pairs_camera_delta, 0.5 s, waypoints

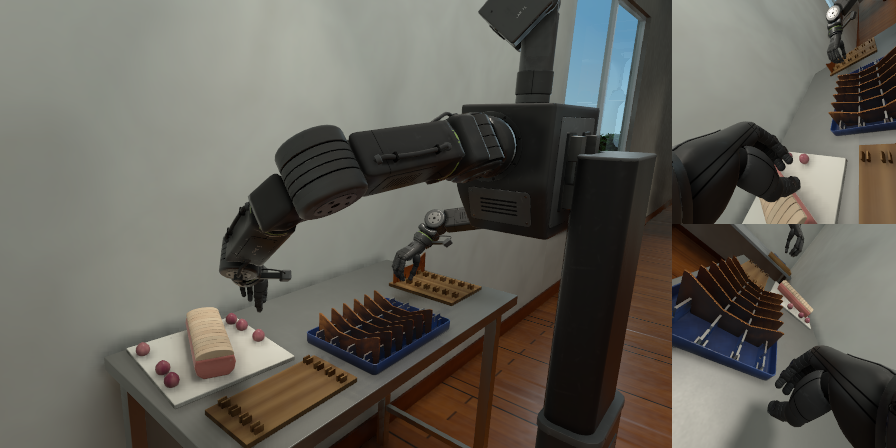R 224 169 1424, -10 97 21, -91 0 -42, 16, tips 13 25 105, 18 53 105, 4 54 105, -10 54 102, -24 55 92. L -160 166 946, -2 88 47, 3 47 -88, 16, tips 13 -25 105, 18 -54 105, 4 -54 105, -11 -54 102, -24 -55 92. Base. Camera 572, 2 -97 -23

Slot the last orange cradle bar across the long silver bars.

R: position x=+29 y=-32 z=+128 rotation rx=-1.4 ry=+35.5 rz=+9.3 grip=+1 thumb thumb_x=+0 thumb_y=+0 thumb_z=+0 index index_x=+0 index_y=+0 index_z=+0 middle middle_x=+0 middle_y=+0 middle_z=+0 ring ring_x=+0 ring_y=+0 ring_z=+0 little little_x=+0 little_y=-1 little_z=+0 | L: grip=-1 thumb thumb_x=+0 thumb_y=+1 thumb_z=+0 index index_x=+0 index_y=+0 index_z=+0 middle middle_x=+0 middle_y=+0 middle_z=+0 ring ring_x=+0 ring_y=+0 ring_z=+0 little little_x=+0 little_y=+0 little_z=+0 | base forward=+0 left=+0 turn_left=+0.0
